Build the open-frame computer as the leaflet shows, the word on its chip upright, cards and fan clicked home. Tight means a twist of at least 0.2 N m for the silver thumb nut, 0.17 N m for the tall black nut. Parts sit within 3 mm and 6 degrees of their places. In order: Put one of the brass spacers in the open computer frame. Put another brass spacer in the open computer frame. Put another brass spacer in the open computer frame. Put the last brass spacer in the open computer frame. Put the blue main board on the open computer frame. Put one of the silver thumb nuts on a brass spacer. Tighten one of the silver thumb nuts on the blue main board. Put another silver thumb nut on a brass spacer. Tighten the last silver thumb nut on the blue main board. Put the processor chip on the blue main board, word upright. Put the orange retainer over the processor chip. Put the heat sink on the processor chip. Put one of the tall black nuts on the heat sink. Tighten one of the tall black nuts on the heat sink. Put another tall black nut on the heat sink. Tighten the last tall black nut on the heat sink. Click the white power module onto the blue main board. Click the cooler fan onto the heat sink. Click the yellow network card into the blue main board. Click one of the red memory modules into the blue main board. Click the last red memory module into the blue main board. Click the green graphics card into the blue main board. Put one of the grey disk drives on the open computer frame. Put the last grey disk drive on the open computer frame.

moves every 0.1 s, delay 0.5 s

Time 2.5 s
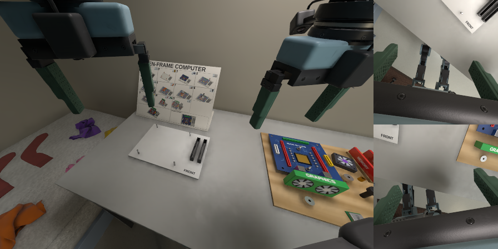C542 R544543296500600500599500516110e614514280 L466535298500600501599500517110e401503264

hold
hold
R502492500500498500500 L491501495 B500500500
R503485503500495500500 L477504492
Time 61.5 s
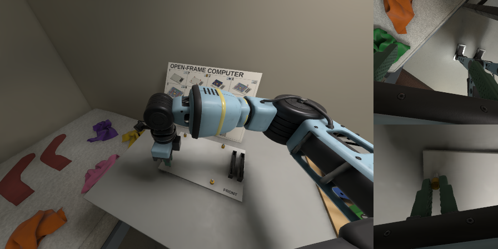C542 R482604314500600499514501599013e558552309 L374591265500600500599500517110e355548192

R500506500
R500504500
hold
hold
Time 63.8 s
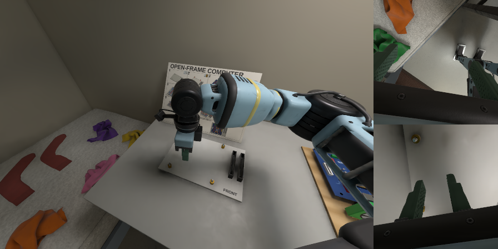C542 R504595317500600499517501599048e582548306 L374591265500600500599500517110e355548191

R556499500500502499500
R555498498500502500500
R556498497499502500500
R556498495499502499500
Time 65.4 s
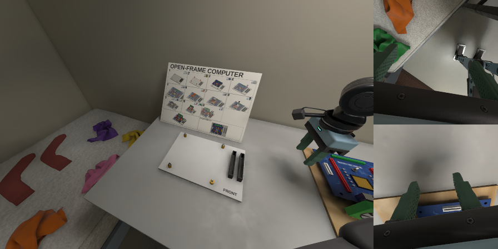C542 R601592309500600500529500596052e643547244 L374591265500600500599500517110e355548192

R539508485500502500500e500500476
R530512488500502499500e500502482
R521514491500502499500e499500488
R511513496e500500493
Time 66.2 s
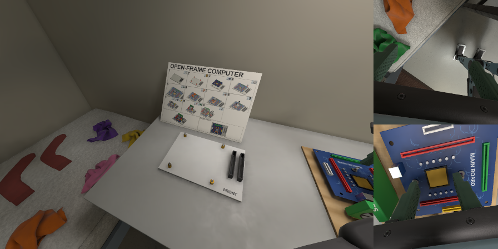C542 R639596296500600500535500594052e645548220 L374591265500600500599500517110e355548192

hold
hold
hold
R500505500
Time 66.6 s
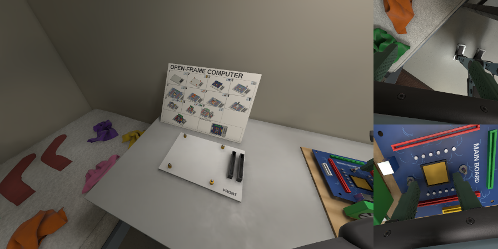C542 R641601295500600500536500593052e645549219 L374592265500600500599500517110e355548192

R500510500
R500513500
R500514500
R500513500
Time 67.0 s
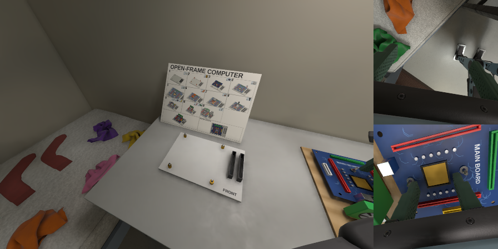C542 R641601295500600500536500593052e645549219 L374592265500600500599500517110e355548192

R500509501
R500505500
hold
hold
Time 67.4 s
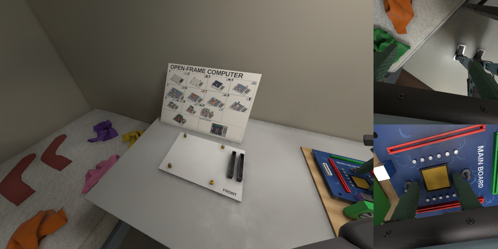C542 R641606295500600500536500593052e645549219 L374592265500600500599500517110e355548192

R500500500500500500483
hold
hold
hold
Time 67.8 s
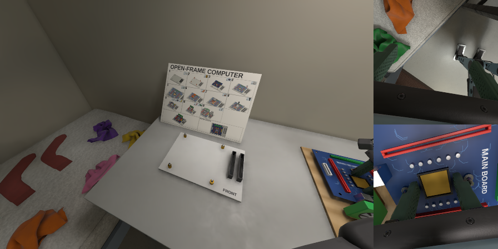C542 R641609295500600500536500593052e645549219 L374592265500600500599500517110e355548192

hold
hold
R500492500
R500482500
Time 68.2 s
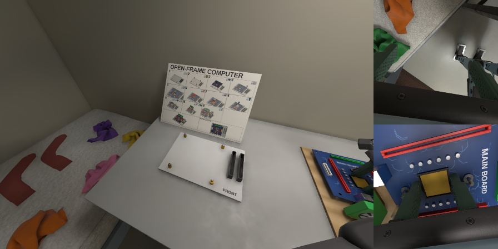C542 R641609295500600500536500593044e645549219 L374592265500600500599500517110e355548192

R500470500
R498461500e500501503
R490457500e500501506
R479460500e501502508
R464473499
R452488500
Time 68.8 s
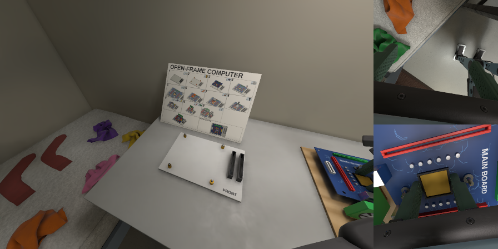C542 R641602295500600500536500593044e645548219 L374592265500600500599500517110e355548192

R447499500
R446502502
R445503503500501501500
R446503505
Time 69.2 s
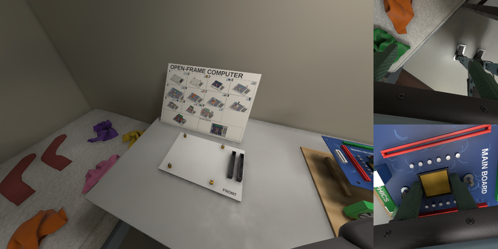C542 R632587295500600500537500593044e645549222 L374593266500600500599500517110e355548192

R445503507
R445503508
R446503509
R447503510500500500500
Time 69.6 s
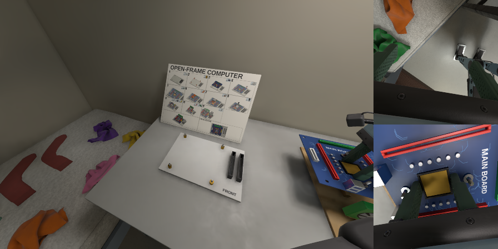C542 R609587296500600500537500593044e645548231 L374593265500600500599500517110e355548192

R447503512
R447503513e474497553
R448503514
R449502516
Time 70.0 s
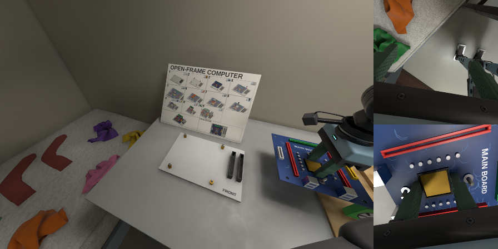C542 R585589299500600500537500593044e641547250 L374593265500600500599500517110e355548192

R449503518
R449503519
R450503520e458498537
R451502521500501500500e456497533
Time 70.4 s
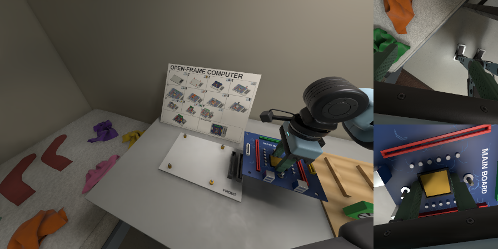C542 R562590305501600500538500593044e630546273 L374592265500600500599500517110e355548192

R452502523e455499529
R453502524e454500525
R454503526e456499520
R456504526
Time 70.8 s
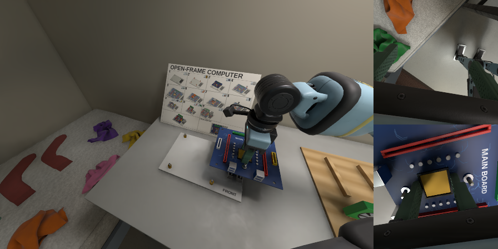C542 R540592314500600500538500593044e612546292 L374592265500600500599500517110e355548192

R462507524
R468511521
R477513516
R485515512501501501500
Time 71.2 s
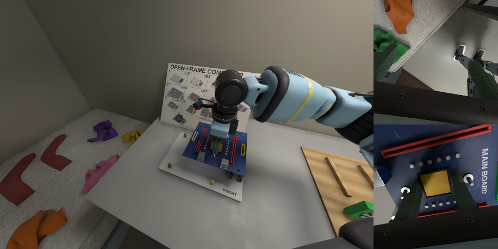C542 R519593324501600499538501592044e592546303 L374592265500600500599500517110e355548192

R493513507
R499510502
R501506500
R501503500
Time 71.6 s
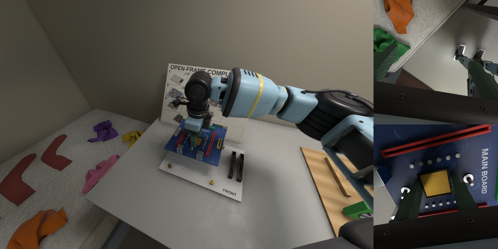C542 R505598333501600499538501592044e576548308 L374592265500600500599500517110e355548192

hold
hold
R500499500
hold
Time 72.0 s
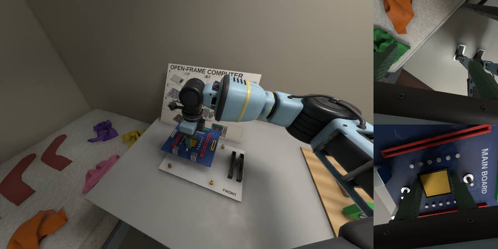C542 R503603335500600500539500592044e574551308 L374592265500600500599500517110e355548192

hold
R502499490
R505499481
R506499479e512497498
R505499481
R504499483
R504499486
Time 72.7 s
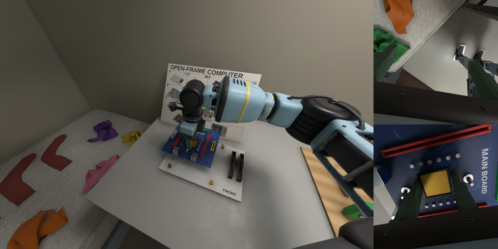C542 R503604335500600500539500592044e575551308 L374592265500600500599500517110e355548192

R503499490
R502499493
R501501495
R500502497500499500500
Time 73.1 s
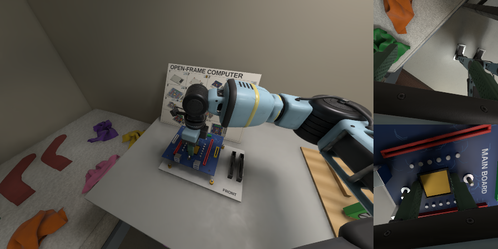C542 R505604326500600500539500592044e580551307 L374592265500600500599500517110e355548192

R500503499
R500503500
R500504500
R500504500
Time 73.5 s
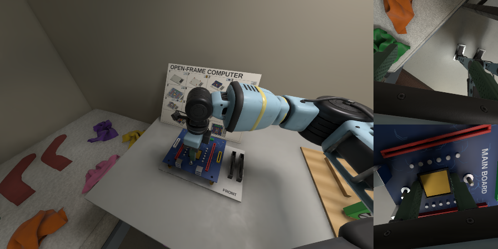C542 R506604322500600500539500592044e581551307 L374592265500600500599500517110e355548192

R500503499
hold
hold
R499501500
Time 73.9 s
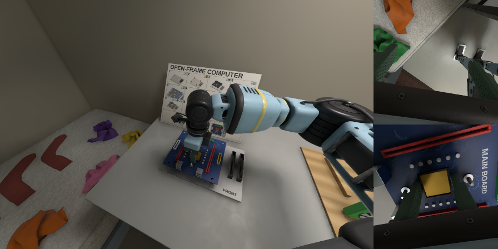C542 R506605321500600500539500592044e581552307 L374592265500600500599500517110e355548192

hold
R499503500
R499505500
R499506500
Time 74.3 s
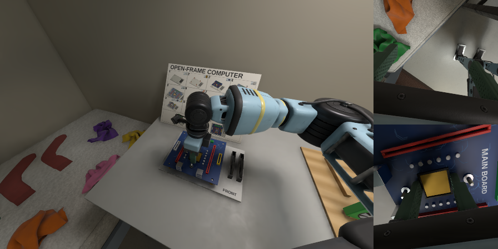C542 R507606321501600501539499592044e581553307 L374592265500600500599500517110e355548192

R499504500
hold
hold
R499502500500500500510
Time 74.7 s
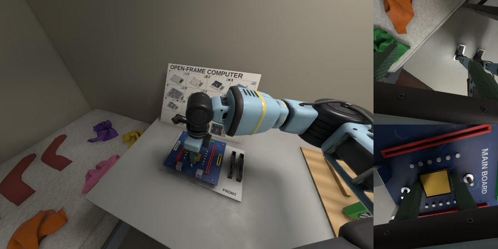C542 R506608321500600500539500592044e581554307 L374592265500600500599500517110e355548192

R499502500500500500508
hold
hold
hold
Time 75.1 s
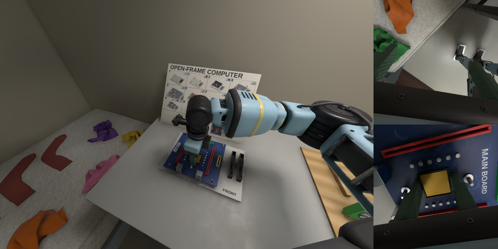C542 R506609321500600500539500592044e581554307 L374592265500600500599500517110e355548192

hold
R500493501
R501483501
R504472502500497500500
R511467504500494500500e510480498
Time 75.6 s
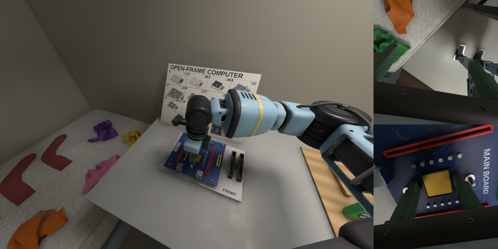C542 R506609321500600500539500592052e581554307 L374592265500600500599500517110e355548192

R527471508500491500500
R543480511500489500500
R552489508499488500500
R554494503500488500481
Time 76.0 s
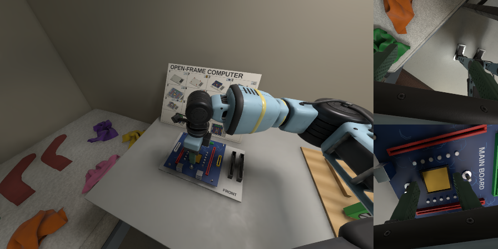C542 R507602322500600500537500593052e582551307 L374592265500600500599500517110e355548192

R554496497500488500500e546498475
R554497491500488499500
R553497486500488499500
R552497482500487500500
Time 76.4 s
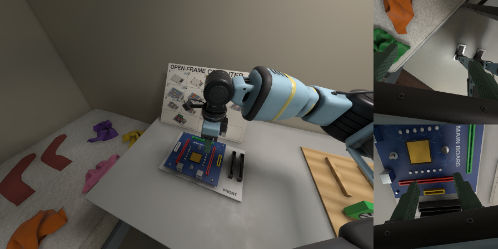C542 R523592325500600500522500597052e596546302 L374592265500600500599500517110e355548192

R550497478500487500500
R549497475499488500500
R547497473499488500500
R546497471500488499500
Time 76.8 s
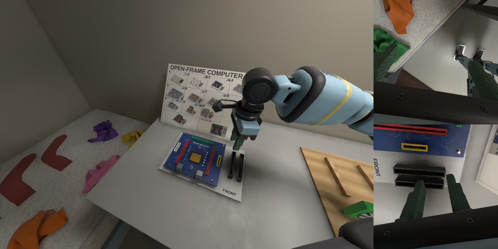C542 R547591321500600500504500600033e615547289 L374593265500600500599500517110e355548192

R544497469500488499500
R543496467500488500500
R543497465499487500500
R542497464499487500500e515502438
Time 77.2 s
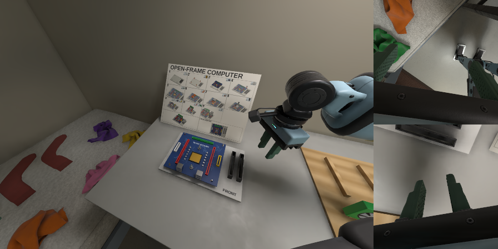C542 R568590310499600500485500599033e632547270 L374592265500600500599500517110e355548192

R540497463500488500500e509506437
R539497462500488500500e503508437
R539497461500488500500e497505435
R538498461500487500500e491497434
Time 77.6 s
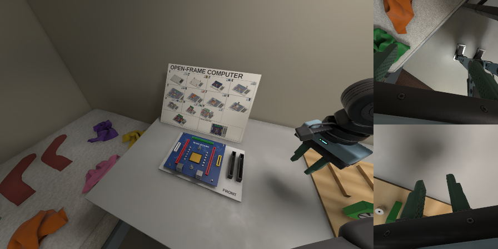C542 R587589296500600500467500594033e643547245 L374592265500600500599500517110e355548192

R537501460500487499500e485489431
R534506462500488499500e481492437
R526516471500489499500
R517526482500491500500
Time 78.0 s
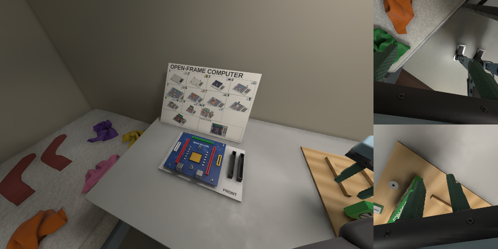C542 R604587279499600500450499587033e644549216 L374592265500600500599500517110e355548192

R508529492499494500500
R502526498e498502496
R500520500e500504499
R500513500e500503499
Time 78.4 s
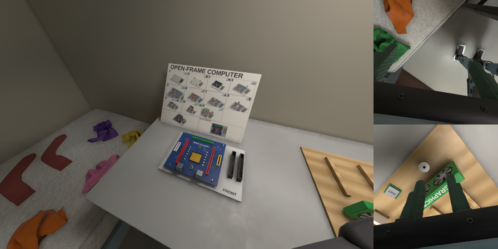C542 R618591263500600501435499576033e637547190 L374592266500600500599500517110e355548192

R500507500
R500503500
hold
R500501500
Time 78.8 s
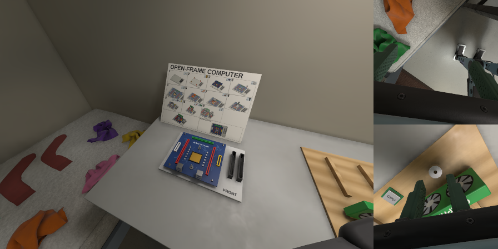C542 R620601261500600500431500573033e635548186 L374592265500600500599500517110e355548192

hold
hold
hold
R500504500
R500509500500501500500
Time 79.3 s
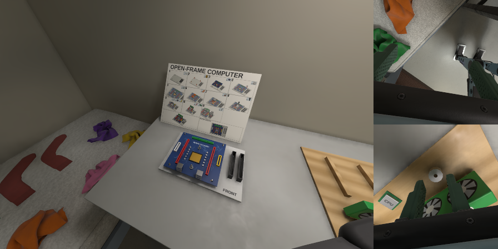C542 R620603261500600500431500573033e635548186 L374592265500600500599500517110e355548192

R500513500
R500514500
R500512499e500502500
R500509500e500505500
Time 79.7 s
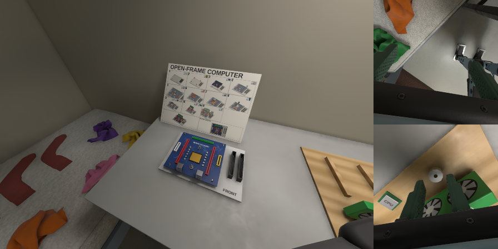C542 R620604261500600500431500573033e635548186 L374592265500600500599500517110e355548192

R500505500
hold
R500499500500500499486
hold
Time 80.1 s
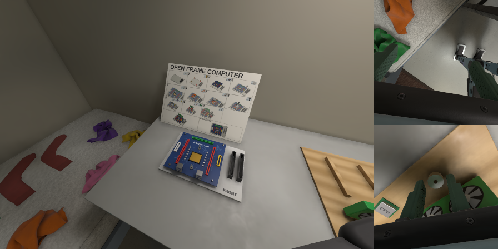C542 R620610261500600500432500573033e635548186 L374592265500600500599500517110e355548192

R500500500500500500500
hold
hold
R500500500500500500494
